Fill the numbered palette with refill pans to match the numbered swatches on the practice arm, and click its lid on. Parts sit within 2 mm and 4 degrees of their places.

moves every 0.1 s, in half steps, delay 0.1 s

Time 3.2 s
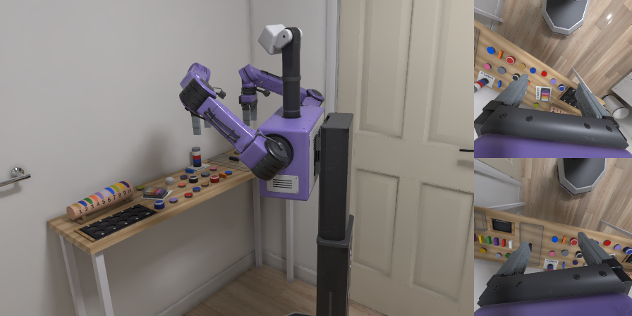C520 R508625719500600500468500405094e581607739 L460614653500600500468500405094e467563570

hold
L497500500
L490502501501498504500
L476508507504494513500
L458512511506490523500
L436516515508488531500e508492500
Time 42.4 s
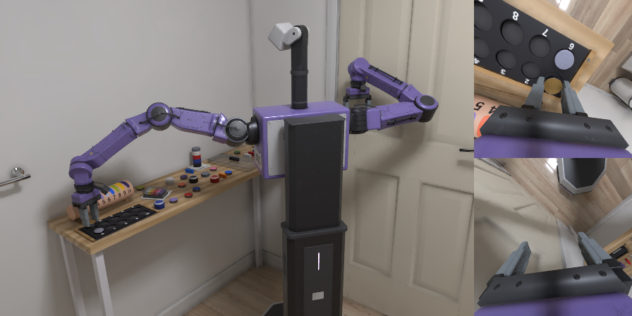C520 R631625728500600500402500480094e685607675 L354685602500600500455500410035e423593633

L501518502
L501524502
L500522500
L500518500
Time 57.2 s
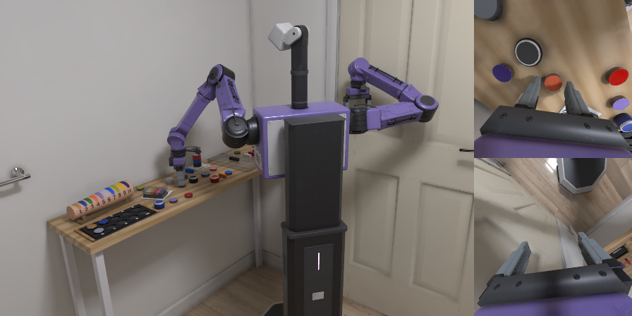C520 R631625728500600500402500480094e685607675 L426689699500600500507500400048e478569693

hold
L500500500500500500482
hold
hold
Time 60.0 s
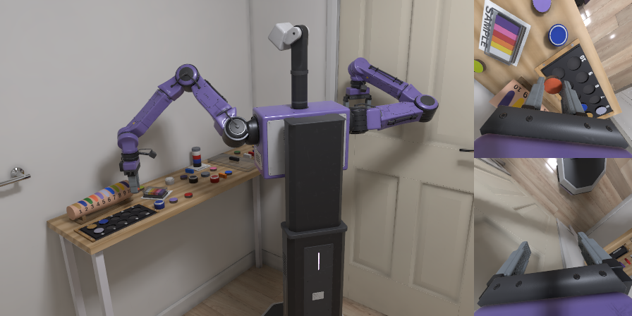C520 R631625728500600500402500480094e685606675 L386671641501600501506501400035e447564667

L465572448
L482570476
L494556492
L498530501
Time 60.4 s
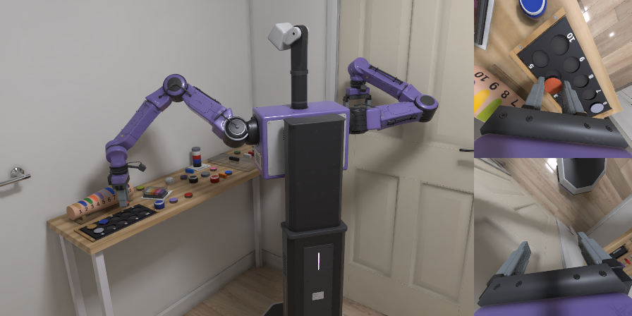C520 R631625728500600500402500480094e685607675 L379681630501600500506500400035e436572659

L501514502
hold
hold
hold
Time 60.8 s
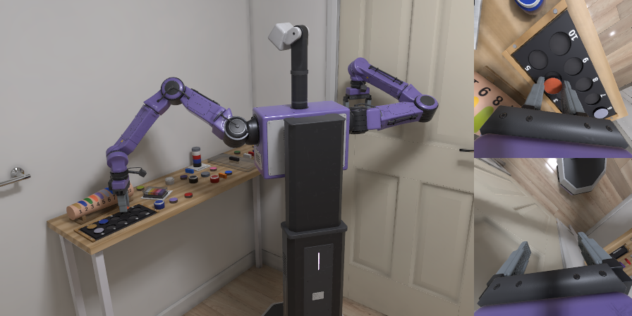C520 R631625728500600500402500480094e685607675 L378685630500600500506500400035e435574658

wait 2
L501508502
L504516502
L504522502
L501522502
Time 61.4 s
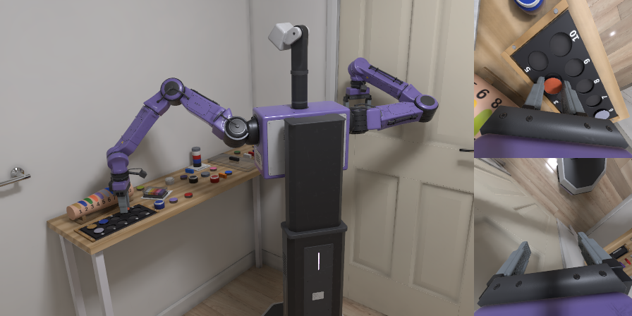C520 R631625728500600500402500480094e685607675 L379686630500600500506500400035e434575658

L500516500
L500510500500500500510
L500506500500500500509
L500502500
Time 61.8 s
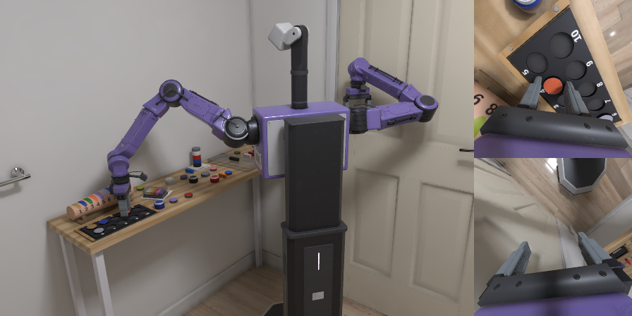C520 R631625728500600500402500480094e685607675 L379689630500600500506500400044e433576658

hold
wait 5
L500484500
L500466500
L504438502
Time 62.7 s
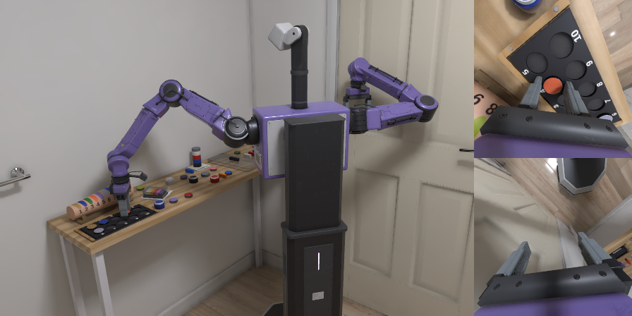C520 R631625728500600500402500480094e685607675 L379687630500600500506500400044e434575658

L512422505500500500504e538458523
L538424523
L566442542
L591468557
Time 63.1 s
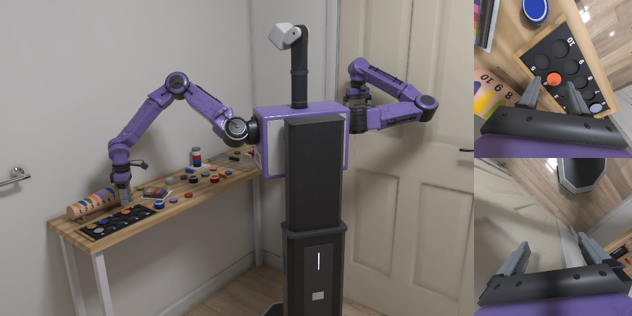C520 R631625728500600500402500480094e685606675 L384675634500600500506500400048e442567663

L602488563
L606502565
L606510565e574468540
L606514562
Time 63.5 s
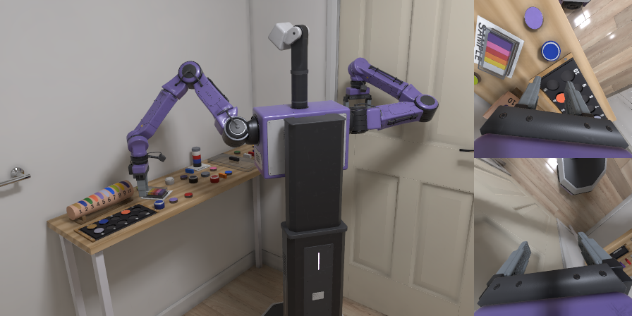C520 R631625728500600500402500480094e685606675 L399674643500600500506500400048e451561668

L605518561
L597524557
L585528552
L562528537
